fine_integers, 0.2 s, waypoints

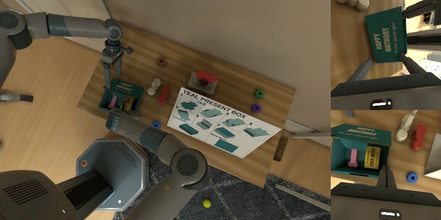R 485 81 48, 23 11 -97, 44 -90 0, 2. L 533 272 76, -55 -27 -79, -71 -35 61, 106. Base. Camera 512 -131 1009, 10 11 -99, 69 -72 -1
48454,8064,4764,-29797,-6997,-3893,171,53280,27165,7638,21596,-13527,-4549,10588,0,0,0

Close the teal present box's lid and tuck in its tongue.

48462,8065,4786,-29793,-6935,-3950,36,52966,27005,5799,21027,-13149,-4956,10585,1,0,0
